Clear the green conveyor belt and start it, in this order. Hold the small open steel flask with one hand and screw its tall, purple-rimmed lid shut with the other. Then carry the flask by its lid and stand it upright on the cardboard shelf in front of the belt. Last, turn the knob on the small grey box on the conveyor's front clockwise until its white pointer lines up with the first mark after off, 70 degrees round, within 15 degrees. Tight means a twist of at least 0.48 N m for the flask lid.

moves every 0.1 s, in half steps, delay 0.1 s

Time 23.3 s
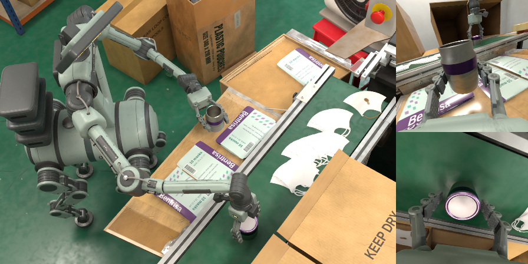C555 R511894424509599494557500582092e425853448 L488898530546500411411500454063e411919651

R500500500500500500460
R500500500500500500460
hold
hold
R500500500500500500460
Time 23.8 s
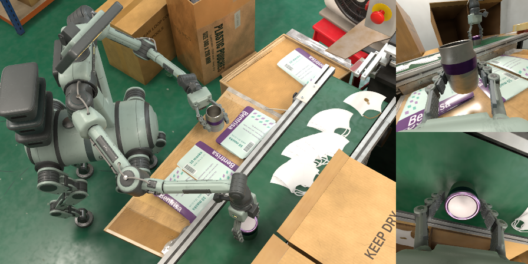C555 R511894424509599494557500582077e425853448 L488898530546500411411500454063e411919651

R500500500500500500460
R500500500500500500490
R500496500500500500490
R498476506500494500490
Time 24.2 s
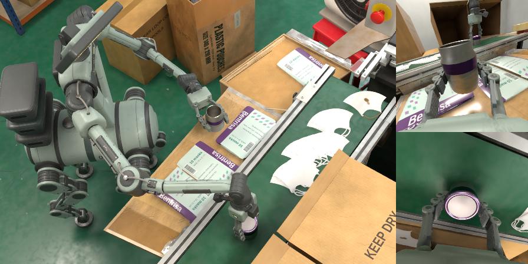C555 R511894424509599494557500582068e425853448 L488898530546500411411500454063e411919651

R496452516500486500500
R492436538500476500500
R488434560500470500500
R483450577499470502500
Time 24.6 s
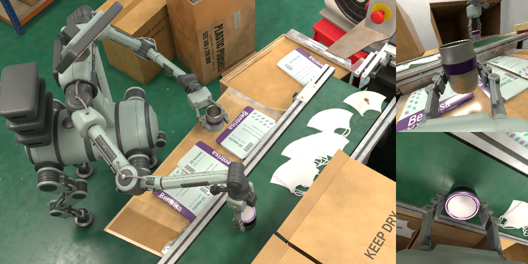C555 R509884430510599495546500589068e424851447 L488898530546500411411500454063e411919651

R480470591501472503500
R478484596502472501500
R477486598502472501500
R479484599502472501500
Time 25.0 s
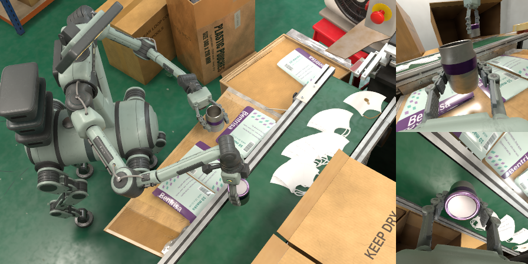C555 R505877450511599496525501597068e421851445 L488898530546500411411500454063e411919651

R479486599501472503500e504492501
R479486599501472503500e506484502
R479486599504472501500e511490504
R478486601504472501500e515488510 Le501504496
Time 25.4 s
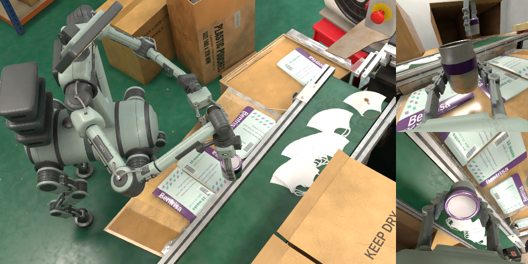C555 R500873471511599498504501600068e421849445 L488898530546500411411500454063e411918651

R478486601502472501500e520482514
R479484599502472501500e520480514
R479486597502472501500e523480518
R479486599502472501500e531478525
